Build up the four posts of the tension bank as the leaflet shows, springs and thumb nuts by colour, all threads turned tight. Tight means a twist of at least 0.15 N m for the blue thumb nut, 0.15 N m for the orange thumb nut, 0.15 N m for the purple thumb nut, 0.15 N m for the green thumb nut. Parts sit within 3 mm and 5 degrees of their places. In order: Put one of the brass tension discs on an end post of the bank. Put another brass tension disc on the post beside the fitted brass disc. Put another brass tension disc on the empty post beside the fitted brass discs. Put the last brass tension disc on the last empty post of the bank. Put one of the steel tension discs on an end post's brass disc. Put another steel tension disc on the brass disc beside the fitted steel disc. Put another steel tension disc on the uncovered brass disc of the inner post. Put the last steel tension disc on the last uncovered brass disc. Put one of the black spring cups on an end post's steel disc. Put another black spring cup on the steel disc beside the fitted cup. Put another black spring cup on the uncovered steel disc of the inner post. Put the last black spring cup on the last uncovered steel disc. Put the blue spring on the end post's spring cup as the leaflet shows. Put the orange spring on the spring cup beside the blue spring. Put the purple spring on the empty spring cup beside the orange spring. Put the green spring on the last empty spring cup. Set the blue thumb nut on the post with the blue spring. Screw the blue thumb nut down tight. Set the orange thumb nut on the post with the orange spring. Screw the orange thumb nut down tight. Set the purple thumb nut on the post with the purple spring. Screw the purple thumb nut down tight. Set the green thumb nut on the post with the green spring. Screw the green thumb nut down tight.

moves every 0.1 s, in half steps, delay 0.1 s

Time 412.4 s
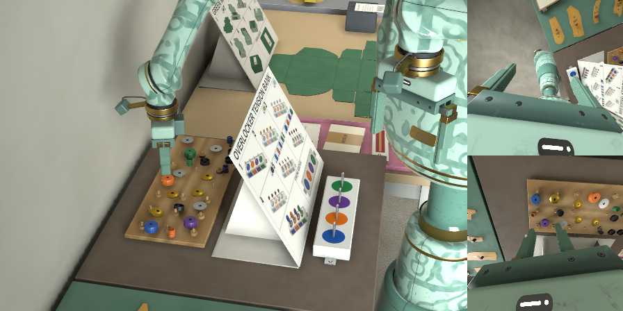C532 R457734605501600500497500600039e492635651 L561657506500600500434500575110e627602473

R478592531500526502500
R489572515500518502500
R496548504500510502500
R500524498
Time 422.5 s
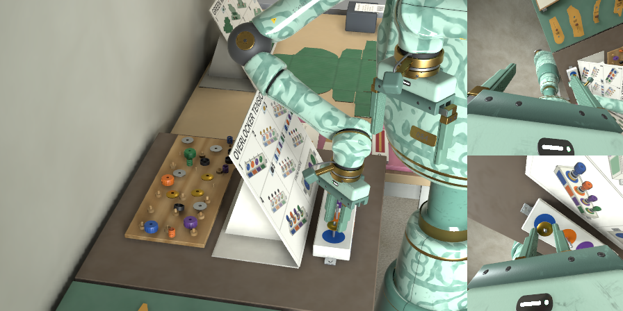C532 R549757585491600500443495582030e503668623 L561657506500600500433500575110e627599474

R502510500
R502510500
R502498500
R500496500
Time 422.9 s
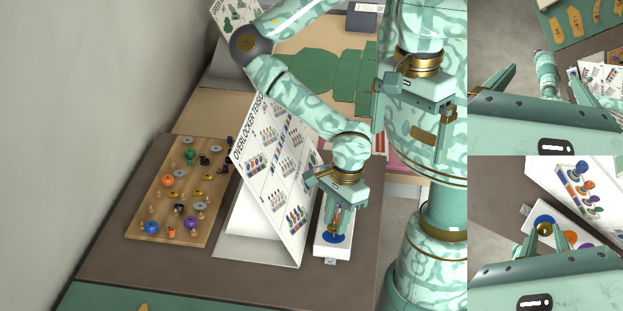C532 R549759585490600500443494582031e504668623 L561657506500600499433500575110e627599474

hold
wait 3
R502498500
hold
R504500502
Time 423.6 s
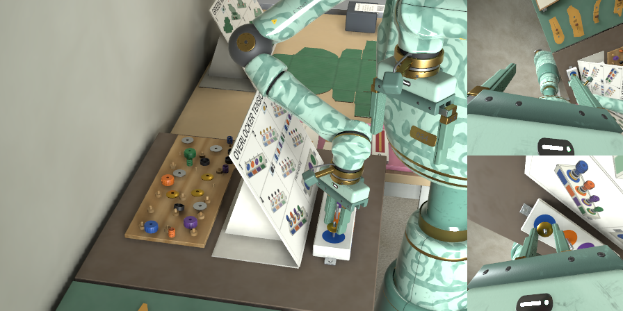C532 R549758585491600500443495582030e504668623 L561657505500600500433500575110e627599474

R502504502
R502510502
R502512500
R502510500
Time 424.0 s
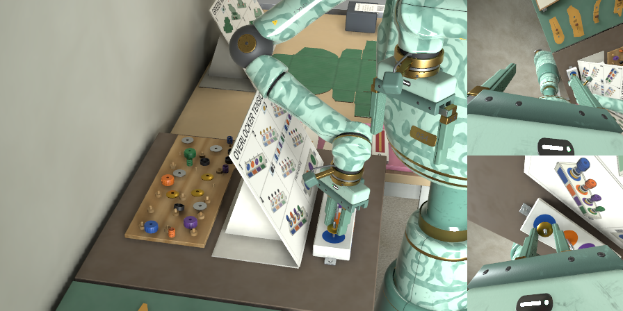C532 R549760585491600500443495582030e504669623 L561657505500600500433500575110e627599474

R502510500
R502512500
R502512500
R502510500
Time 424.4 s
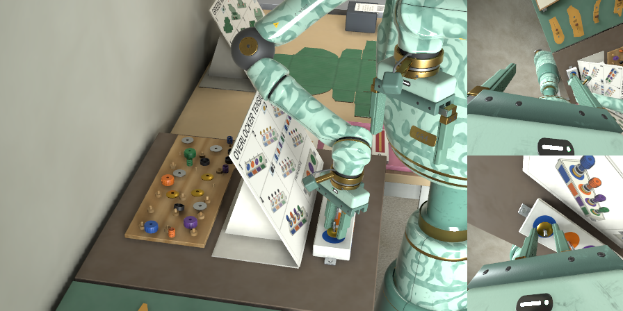C532 R549762585490600500443494582030e505670623 L561657505500600500433500575110e627599474

R502510500
R502508500
hold
hold
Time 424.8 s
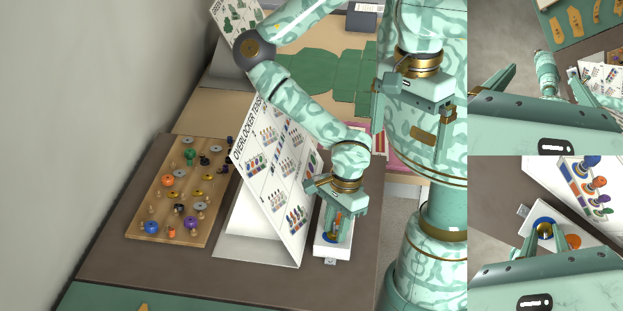C532 R549764585491600500443495582030e506671623 L561657505500600500433500575110e627599474

R500500500
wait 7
R500500500500500500510
R500500500500500500508
hold
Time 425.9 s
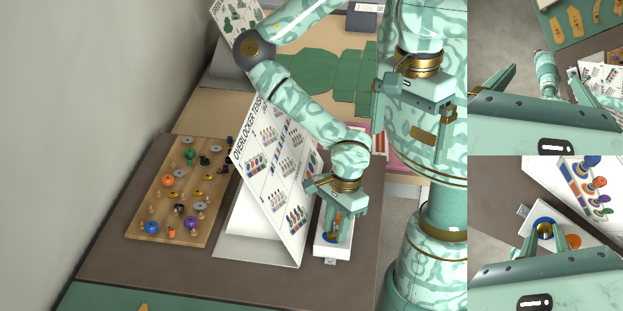C532 R549764586491600501443494582037e506671623 L561657506500600500433500575110e627599474

R502486500
R502464500
R493442492500498500500
R479430479500492500500
